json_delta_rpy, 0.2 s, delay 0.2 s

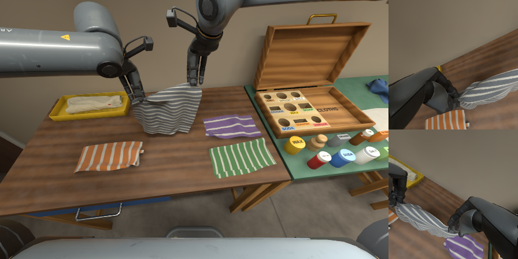R 545 8 1137, -27 13 -96, 96 12 -25, 0, tips 16 45 124, 24 56 126, 6 48 125, -13 47 121. L 522 183 1092, -21 -15 -97, -91 -34 25, 0, tips 15 -34 124, 24 -50 125, 6 -50 126, -13 -48 121. Base. Head 0 52. Camera 125 1 1416, 62 0 -79, 0 -100 0

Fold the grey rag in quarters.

{}
